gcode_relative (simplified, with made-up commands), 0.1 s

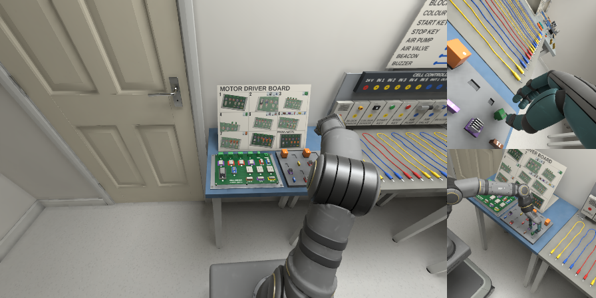R 427 -330 72, -12 -7 -99, -7 -99 7, 18, tips 13 24 104, 20 55 105, 5 55 105. Base. Camera 23 153 549, 74 -5 -67, -6 -100 0

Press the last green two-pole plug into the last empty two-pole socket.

G91 G1 X0.0 Y-0.6 Z-0.9 A0.5 B-1.4 C-3.9 S18.1
